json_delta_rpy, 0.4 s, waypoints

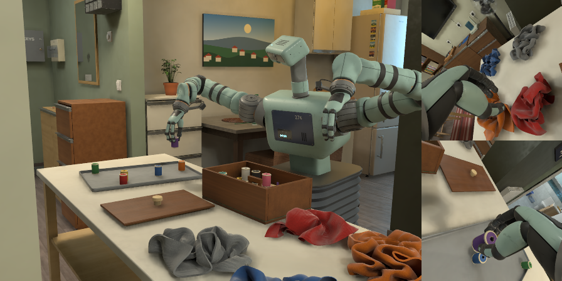R 467 -312 158, 0 0 -100, 98 22 0, 21, tips 13 21 104, 18 54 105, 3 56 105. L 520 386 262, 0 0 -100, -96 -28 0, 21, tips 12 -23 104, 18 -56 105, 3 -56 105. Base. Camera 1515 947 442, -69 -70 -17, -71 70 0

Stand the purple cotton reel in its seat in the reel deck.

{"right": {"position": {"x": -5.8, "y": 144.8, "z": 23.7}, "rotation": {"roll": 0.3, "pitch": 0.3, "yaw": 10.9}, "grip": 0.08, "thumb": {"thumb_x": 0.8, "thumb_y": 13.1, "thumb_z": -3.4}, "index": {"index_x": -0.8, "index_y": -9.2, "index_z": -2.8}, "middle": {"middle_x": 0.3, "middle_y": -4.6, "middle_z": -1.6}}, "left": {"position": {"x": 0.2, "y": 0.3, "z": -0.1}, "thumb": {"thumb_x": 0.3, "thumb_y": -0.4, "thumb_z": 0.0}}}
